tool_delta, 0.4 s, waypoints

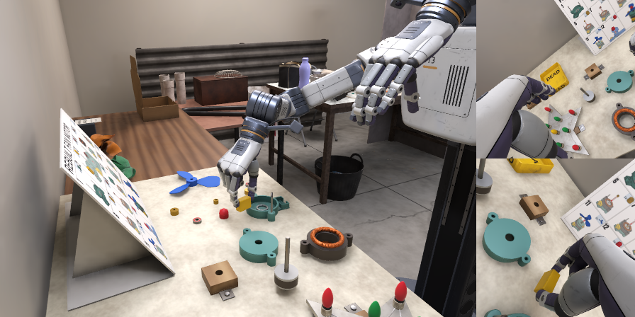R 1 388 697, 0 100 0, -65 0 -76, 18, tips 22 23 125, 15 67 125, 6 44 63, -10 41 57, -22 41 52. L 236 140 532, 0 100 0, 92 0 40, 96, tips 15 12 123, 21 -106 124, 4 -106 125, -13 -107 122, -28 -104 102. Base. Camera 462, -1 38 92, 100 2 0

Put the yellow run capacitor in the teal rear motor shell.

R504468462500500480485t499530490i504472490m500501499r500501499l500501499 L500500500 B500500500
